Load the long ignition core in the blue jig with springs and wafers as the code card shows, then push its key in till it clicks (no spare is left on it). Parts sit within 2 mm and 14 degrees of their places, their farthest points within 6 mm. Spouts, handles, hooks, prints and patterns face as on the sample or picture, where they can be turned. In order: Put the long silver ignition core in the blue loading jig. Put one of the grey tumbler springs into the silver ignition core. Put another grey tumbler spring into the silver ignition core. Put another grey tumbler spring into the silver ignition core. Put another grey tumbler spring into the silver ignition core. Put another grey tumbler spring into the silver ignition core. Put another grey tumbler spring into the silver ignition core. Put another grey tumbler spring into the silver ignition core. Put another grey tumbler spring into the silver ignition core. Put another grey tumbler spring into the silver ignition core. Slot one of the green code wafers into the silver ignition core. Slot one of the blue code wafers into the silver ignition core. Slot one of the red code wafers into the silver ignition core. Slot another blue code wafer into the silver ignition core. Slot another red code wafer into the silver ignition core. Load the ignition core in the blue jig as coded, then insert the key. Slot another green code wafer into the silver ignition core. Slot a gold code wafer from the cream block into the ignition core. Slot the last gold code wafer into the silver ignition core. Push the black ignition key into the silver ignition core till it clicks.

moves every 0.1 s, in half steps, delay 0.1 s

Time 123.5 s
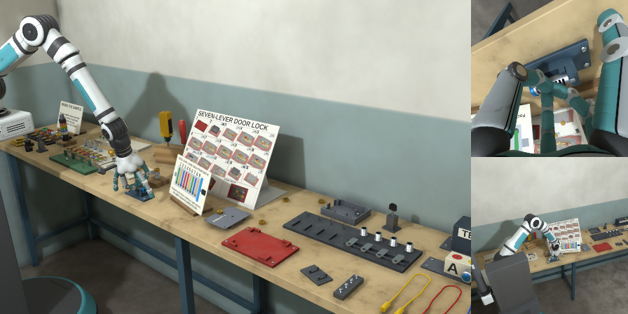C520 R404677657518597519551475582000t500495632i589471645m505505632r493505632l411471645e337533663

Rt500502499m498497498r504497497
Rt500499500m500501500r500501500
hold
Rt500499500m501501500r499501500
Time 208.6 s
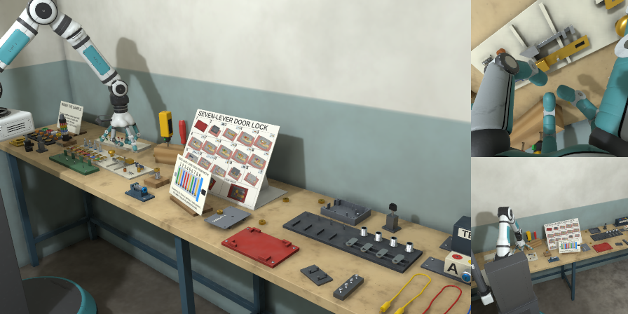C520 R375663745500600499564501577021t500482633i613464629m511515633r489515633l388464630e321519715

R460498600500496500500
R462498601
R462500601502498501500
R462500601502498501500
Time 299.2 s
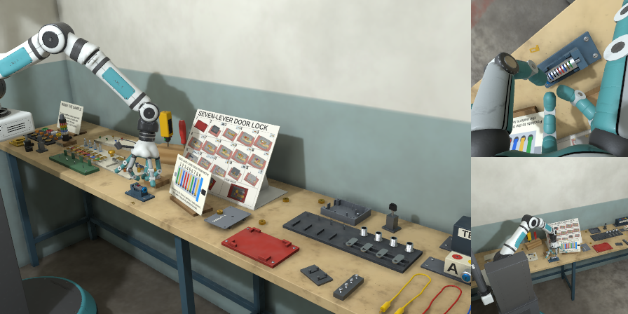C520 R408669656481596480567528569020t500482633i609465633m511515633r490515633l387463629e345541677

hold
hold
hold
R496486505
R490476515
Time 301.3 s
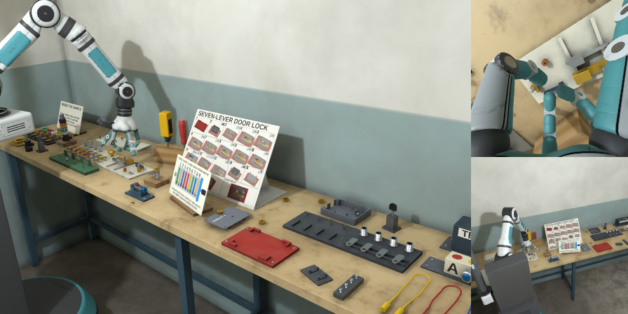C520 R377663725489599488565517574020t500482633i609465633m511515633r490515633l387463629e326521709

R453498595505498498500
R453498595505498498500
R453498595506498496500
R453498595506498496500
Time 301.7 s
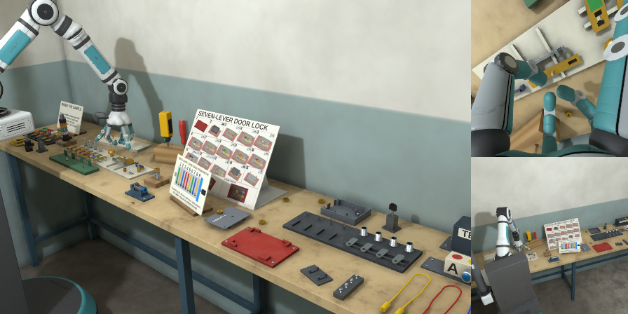C520 R367663747492599491564513576020t500482633i609465633m511515633r490515633l387463629e320520719

R453498595506496496500
R453498595505496498500
R453498595505498498500
R456498594505498498500
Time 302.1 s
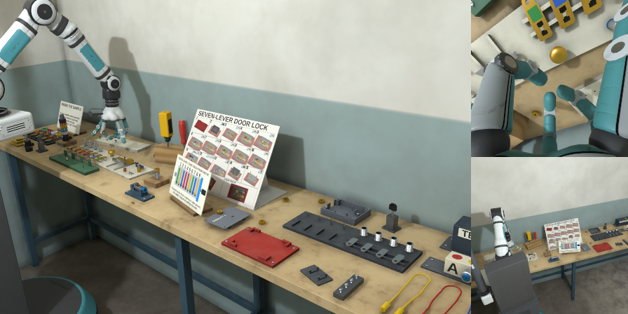C520 R357663768495600494562508578020t500482633i609465633m511515633r490515633l387463629e314521729

R456498594505498498500
R456500594506498496500
R453500595506498496500
R454504594505498498500
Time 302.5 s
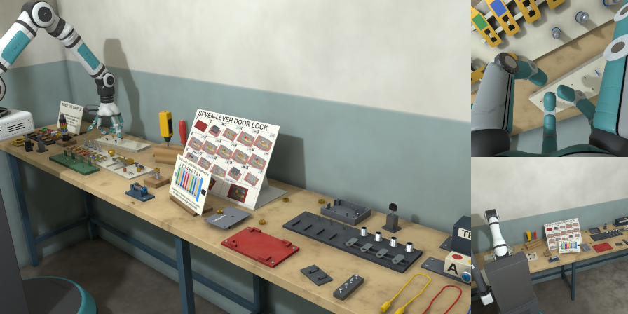C520 R348663789498600496561504579020t500482633i609465633m511515633r490515633l387463629e308524738

R457508591
R460514583503498499500
R465522570503498497500
R473528558
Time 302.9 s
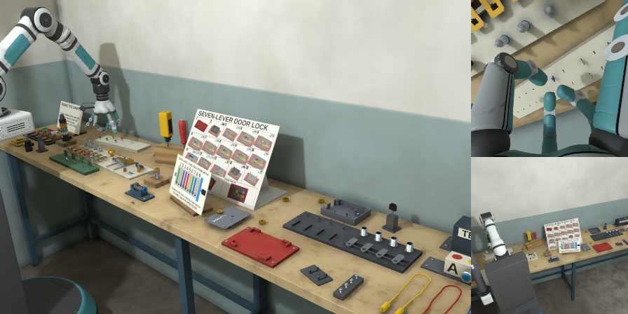C520 R338665809499600498560502580020t500482633i609465633m511515633r490515633l387463629e303531748

R482532540
R488534523
R493530512
R498522506
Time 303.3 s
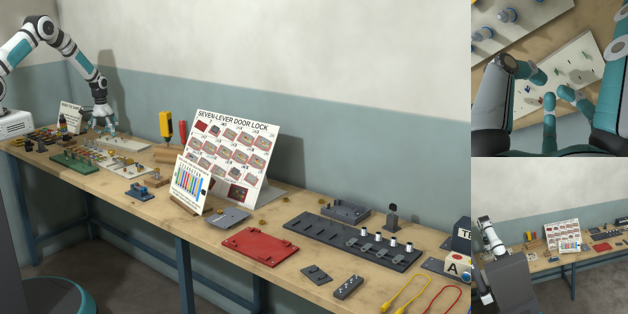C520 R334673819500600499560501580020t500482633i609465633m511515633r490515633l387463629e301539754

R499510502
hold
hold
R501498496502500501500
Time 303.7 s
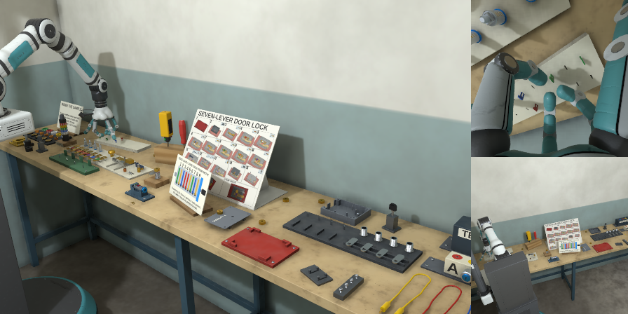C520 R333676821500600499560501580020t500482633i609465633m511515633r490515633l387463629e301541756

hold
hold
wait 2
R501498496
hold
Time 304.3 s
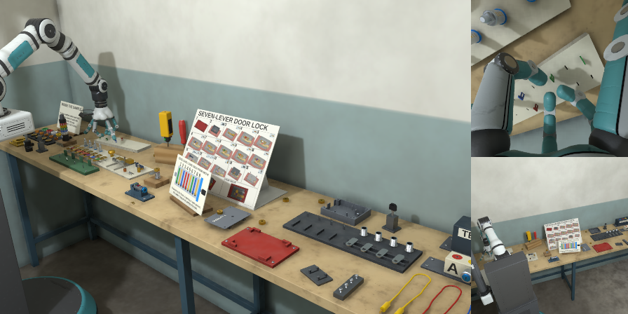C520 R333676821500600500560500580020t500482633i609465633m511515633r490515633l387463629e302541756

R501498496
hold
hold
R498504495
R496512494
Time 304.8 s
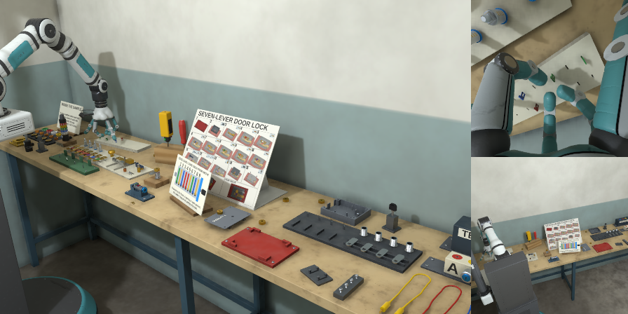C520 R333676820500600500560500580020t500482633i609465633m511515633r490515633l387463629e302541756

R493520495
R494522498
R497518497
R500514496
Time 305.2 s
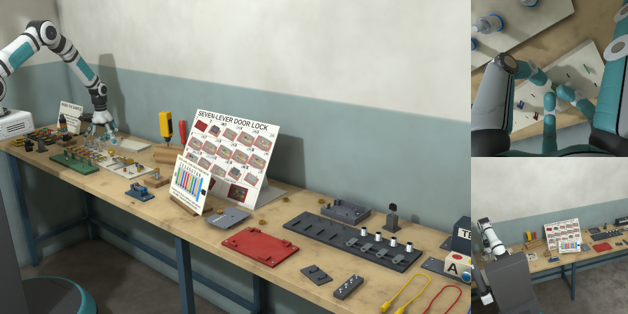C520 R332681820500600500560500580020t500482633i609465633m511515633r490515633l387463629e302543757

hold
hold
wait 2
Rt500504500m498497500r502497500
Rt500501499m499499499r500499499
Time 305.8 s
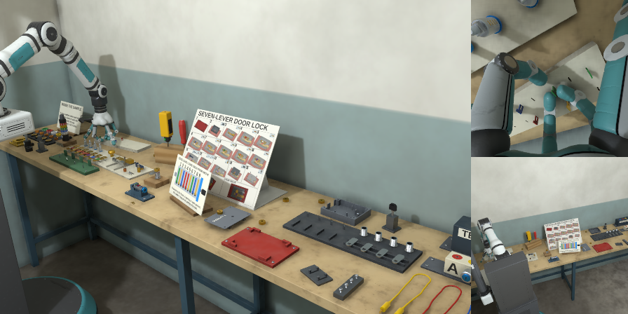C520 R332682820500600500560500580020t500482633i609465633m511515633r490515633l387463629e302544757

Rt500501499i502499498m499499499r501498499l502501502
Rt500502500i504499496m499498500r501497500l501500500
Rt500501500i503499497m500499500r501499500l501500501
Ri502499498l502501502
Rt500502500i504498496m499499500r501499500l499500499
Rt500501500i503499497r501499500l501500500
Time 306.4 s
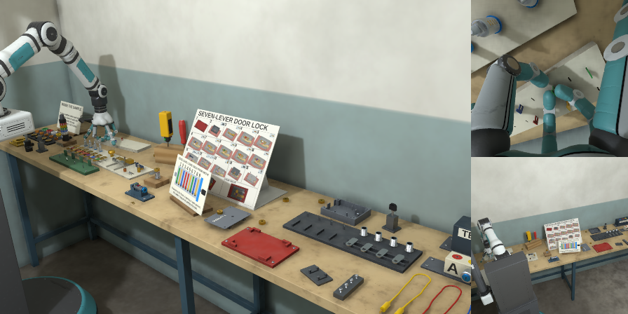C520 R332682820500600500560500580014t500485632i609465633m509512632r491512632l388464630e302544757

Ri501500499l502500502
Ri503499497m500501500l498499499
Rt500501499i502499498m499500499l500500501
Ri502499498r500499499
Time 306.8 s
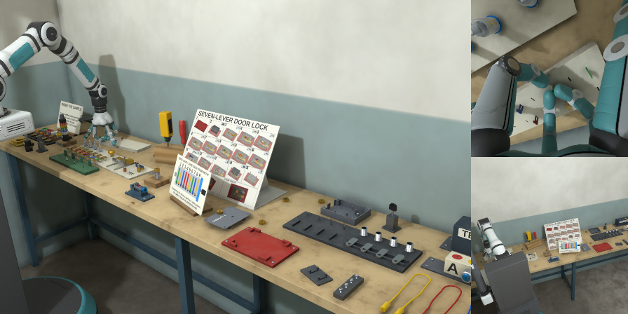C520 R332682820500600500560500580012t500486632i609465633m509511632r492511632l389464630e302544757

R501496498t500501500i500500499l502501502
R501490498m500499500l502501502
R501478496i501500499l503501502
R504464491r501500500l501500501
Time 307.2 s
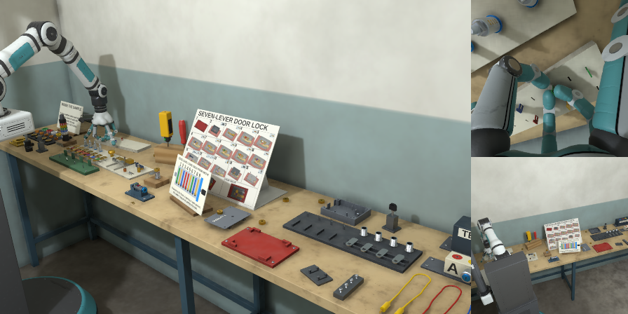C520 R332681820500600500560500580011t500487632i607465635m508511632r492511632l390464632e302544757

R509452478l501500500
R516440461m499500500l502501502
R526440441i503499498l502501501
R533450423500502500500l502501502
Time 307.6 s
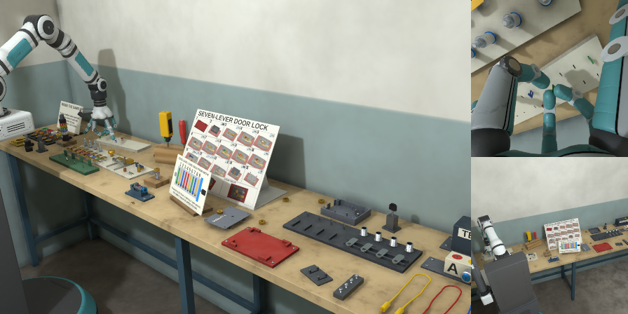C520 R334672815500600500560500580011t500487632i606466635m509511632r492511632l392465634e302536752

R539464408l501500501
R541476402
R544486401500502500500i499500500l499500499
R544494401l498499498
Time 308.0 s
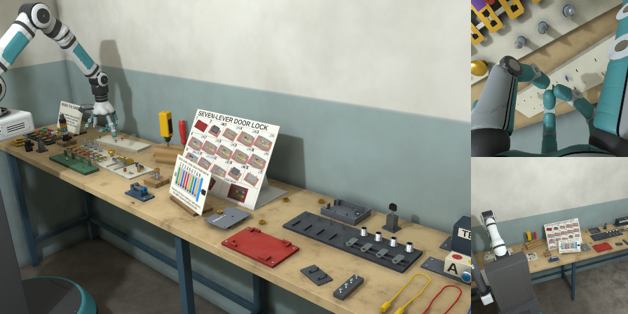C520 R341664800500600500561500579011t500487632i608465633m508511632r492511632l393465635e304524741

R544498401498502499500i498501501
R542498400498502499500i499501501
R542498400
R542498400500502500500i499500501
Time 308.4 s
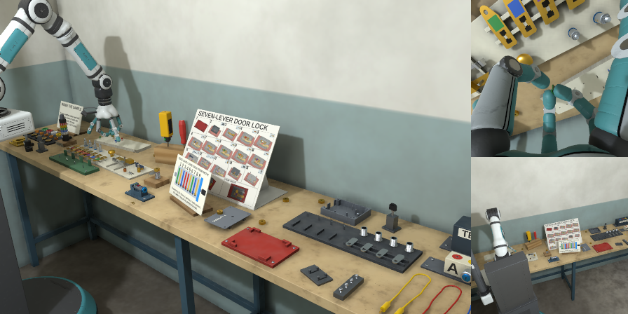C520 R351663776500600500562500578011t500487632i606466634m508511632r492511632l394465636e309519731

R542498400498504499500
R544498401
R543498403498502499500
R542500400500502500500
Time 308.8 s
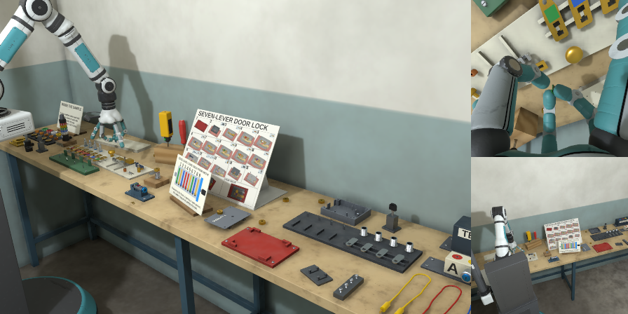C520 R361663755500600500563500577011t500487632i605466635m508511632r492511632l394465635e314516720

R542500400500502500500
R542498400498502499500
R543498403498504499500
R541498402
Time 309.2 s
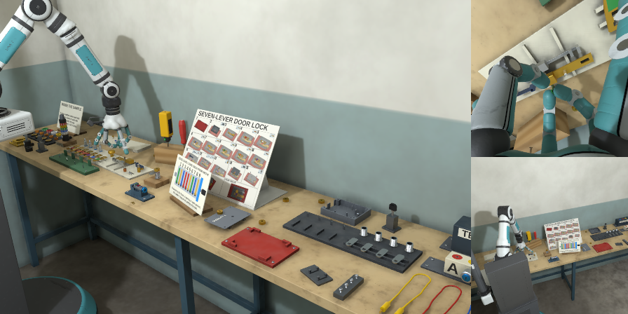C520 R370663733500600500565500576011t500487632i605466635m508511632r492511632l394465635e319515710

R541498402
R541498402498502499500
R541500402498504499500
R541500402
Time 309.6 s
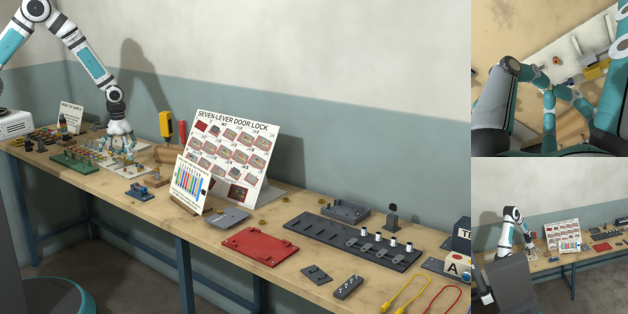C520 R378663715500600500566500575011t500487632i605466635m508511632r492511632l394465635e324516699

R541498402501502498500
R542496400
R539498402498502499500
R541500402
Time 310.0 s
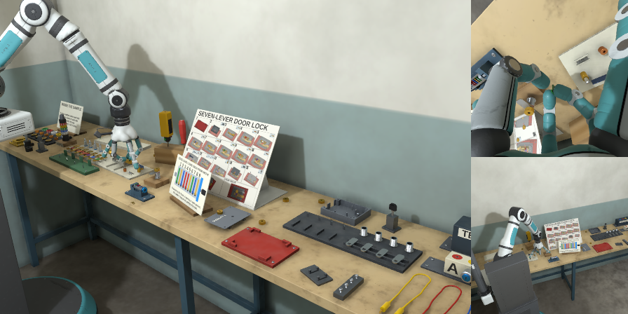C520 R389663691500600501567499574011t500487632i605466635m508511632r492511632l394465635e328519688

R541500402498502499500
R540500404
R537502407500502500500
R534506415
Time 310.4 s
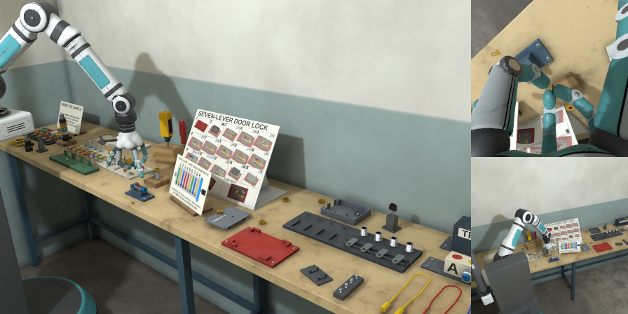C520 R398663670500600500568500573011t500487632i605466635m508511632r492511632l394465635e332523678

R527516433498502499500
R517528457
R508534480r501499500
R503530493
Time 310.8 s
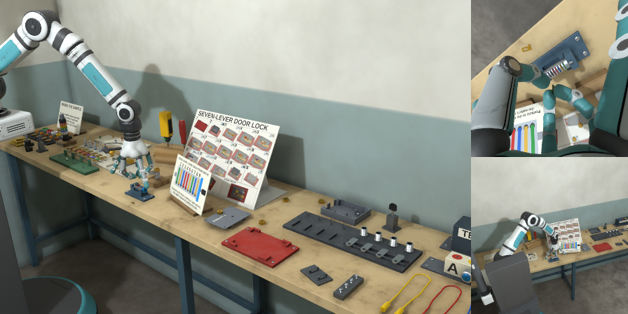C520 R404667655500600500569500572011t500487632i605466635m508511632r492511632l394465635e337530670

R498520499
R497508501t500500501i507498494m499500501r500500501l493498494
hold
Ri506498495r500501500l494498494
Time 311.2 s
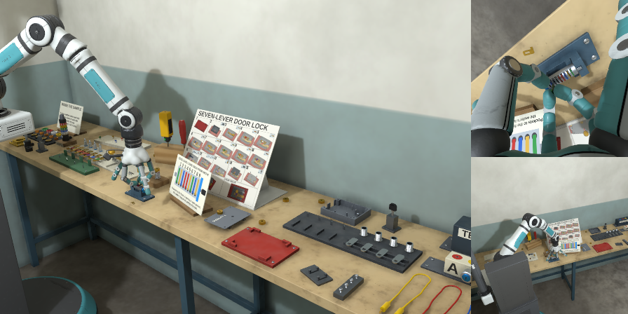C520 R405672654500600500569500572010t500487632i607465634m508511632r492510633l393465635e339534669

Rm499499500l497499497
hold
Rl497499497
R497498503
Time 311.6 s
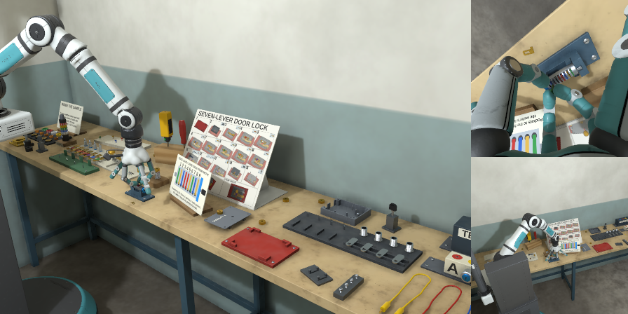C520 R405672654500600500569500572011t500487633i613463629m508511633r492511633l389464631e339533669

hold
hold
Rr501500499
Rm500500499
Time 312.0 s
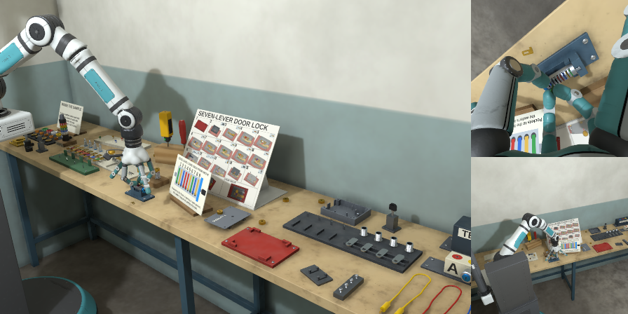C520 R405672654500600500569500572011t500487633i613463629m508510633r492511633l389464631e339533669

hold
hold
Rr501500500
hold
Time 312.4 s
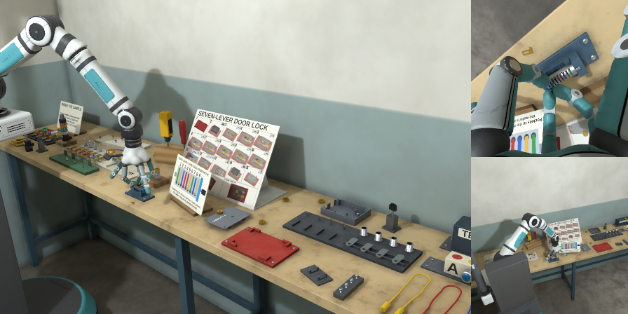C520 R405672654500600500569500572010t500487633i613463629m508510632r492511632l389464631e339533669

R498500499r501499500
R498506499
R498508499m499500500
R497506501
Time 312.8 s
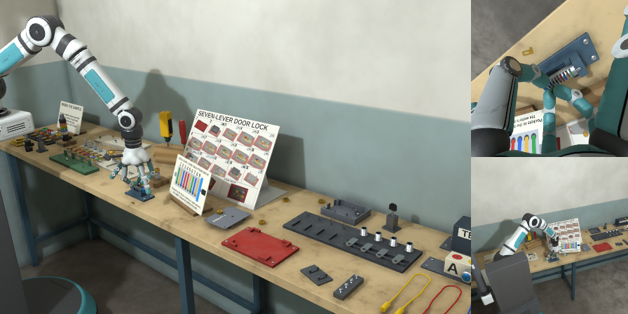C520 R405673654500600500569500572010t500487633i613463629m508511632r492510632l389464631e339534669

Rr501500500
R497500503
hold
R497500501
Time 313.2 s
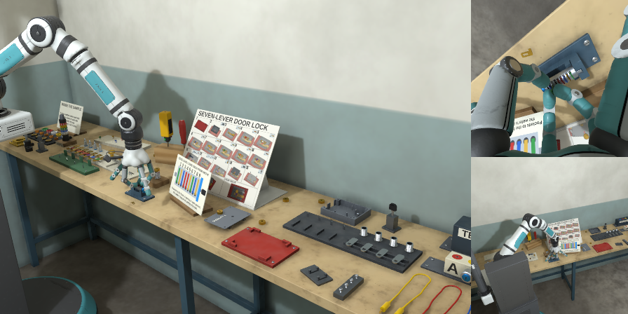C520 R405674654500600500569500572010t500487633i613463629m508511633r492510633l389464631e340534669

R497500501
R497498503
R497498503
R497498503
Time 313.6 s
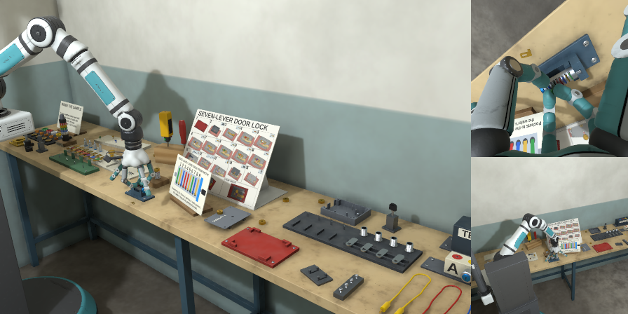C520 R405674655500600500569500572010t500487633i613463629m508511633r492510633l389464631e340534669

Rr501501500
R498498499
R501500498
R501500498r502501499
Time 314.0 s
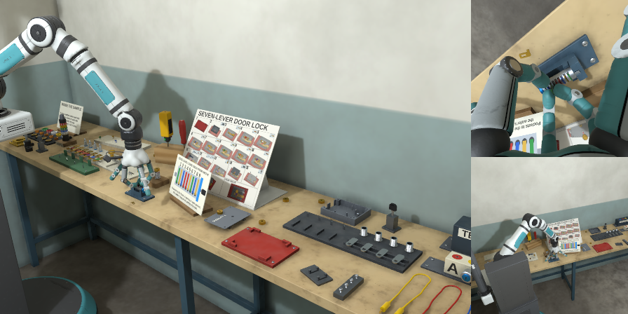C520 R404674655500600500569500572011t500487633i613463629m508511633r492510633l389464631e340534669

R501500498m498499499
R498500499
R497502501
Rr501500500
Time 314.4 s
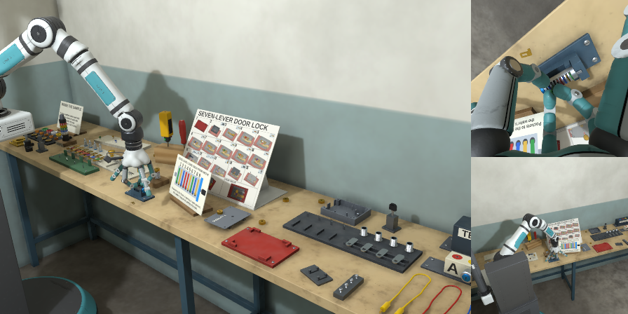C520 R405675655500600500569500572010t500487633i613463629m508510633r492511632l389464630e340535669

hold
hold
hold
R496498499t500497500m501502500r500502500
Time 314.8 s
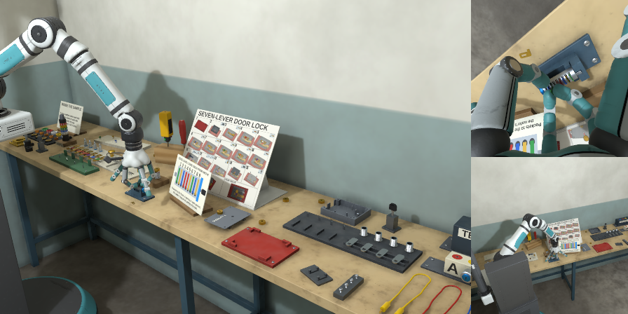C520 R405675655500600500569500572010t500487633i613463629m507510633r492511633l389464630e340535669

R494496498t500495500m503505500r498504500
R496488499m503506500r497505500
R501480498
R508474501m501501500r498501500
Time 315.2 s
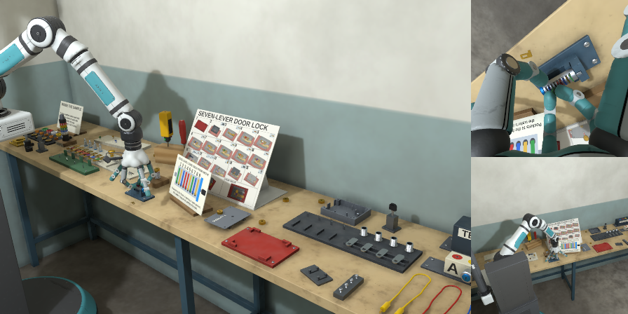C520 R404674654500600500569500572018t500483633i613463629m510514632r491514633l389464630e339534669

R512472503
R512478503r500499500
R510486502m500499500
R506492500
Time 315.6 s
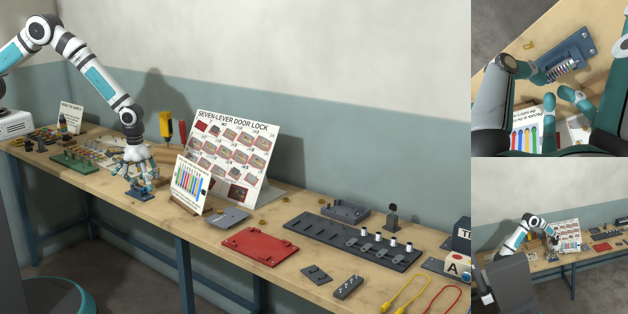C520 R407669655500600500569500572021t500482633i613463629m511515632r489515633l388464630e338533670

hold
hold
hold
R494486509
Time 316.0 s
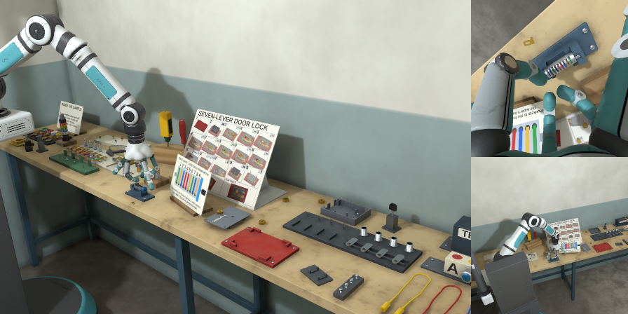C520 R408669655500600500569500572020t500482633i613463629m511515632r489515633l388464630e339533670

R490476520
R483476538
R475482557
R470486576
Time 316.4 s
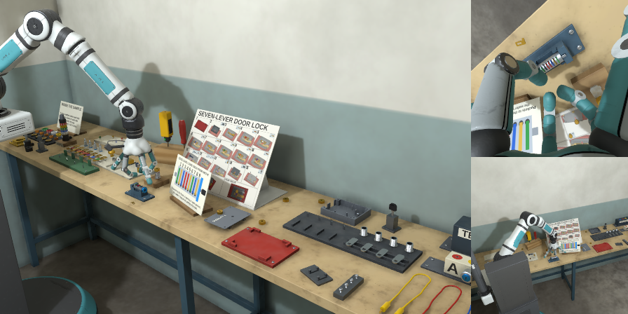C520 R405665661500600500569500572020t500482633i613463629m511515632r489515633l388463630e336529672

R464490591500498500500
R458494600
R457496601
R457496601502498501500
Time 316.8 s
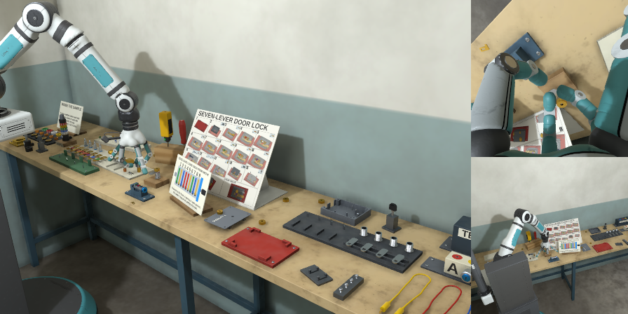C520 R398663681500600499568500573020t500482633i613463629m511515632r489515633l388463630e332523682

R457498601
R459498602500498500500
R457498601500496500500
R457498601
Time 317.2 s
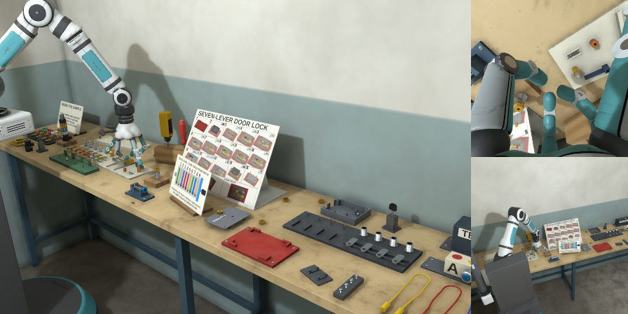C520 R389663703500600499567501574020t500482633i613463629m511515632r489515633l388463630e329520693

R457498601
R457498601502498501500
R459498602502496501500
R457498601
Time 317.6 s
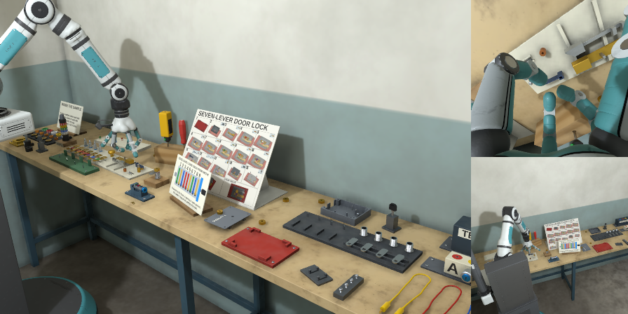C520 R380663725500600499566500575020t500482633i613463629m511515632r489515633l388464630e324518704

R457498601502498501500
R458498600
R458498600502496501500
R460498600
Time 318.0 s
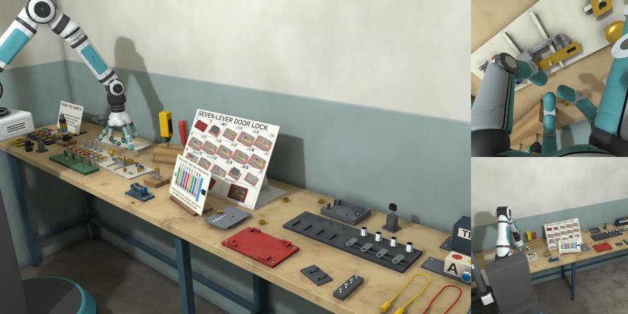C520 R371663748500600499565500576020t500482633i613463629m511515632r489515633l388463630e320518715

R460498600
R459498602502498501500
R457498601
R458500600501496498500
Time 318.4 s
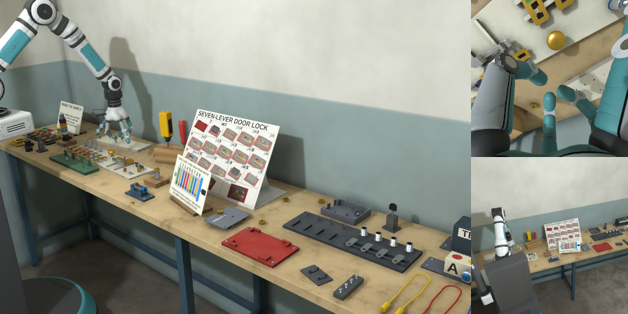C520 R362663770500600500563500578020t500482633i613463629m511515632r489515633l388463630e315521726

R460498600
R460498600502498501500
R460498600
R460500600502498501500
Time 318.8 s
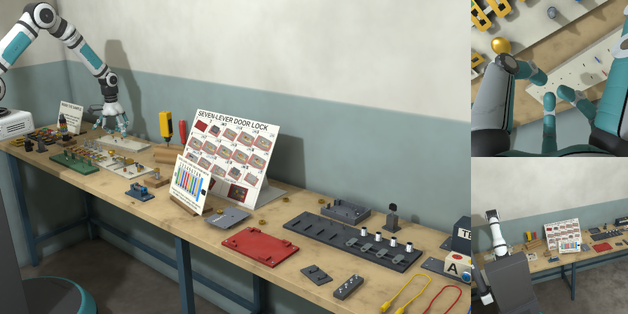C520 R353663792500600499562500579020t500482633i613463629m511515632r489515633l388463630e310525737

R460502600
R462508595502498501500
R464514589
R470520576502498501500
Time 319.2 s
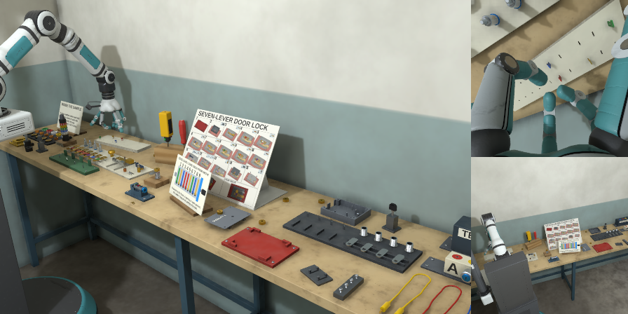C520 R345665814500600500561500579020t500482633i613463629m511515632r489515633l388463630e306533748

R473526562
R482534545
R489536528
R495532513
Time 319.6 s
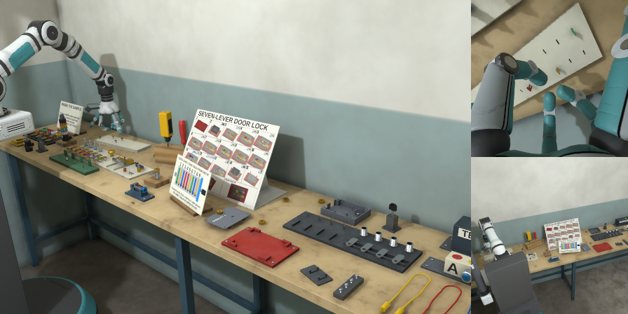C520 R340672827500600499560500580020t500482633i613463629m511515632r489515633l388464630e304543756

R497522507
R497512501
hold
hold
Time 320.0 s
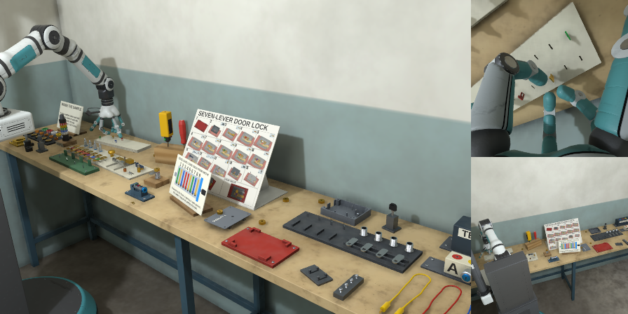C520 R339676829500600500560500580020t500482633i613463629m511515632r489515633l388463630e304548758

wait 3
R501498496
R504496495
hold
R501498496
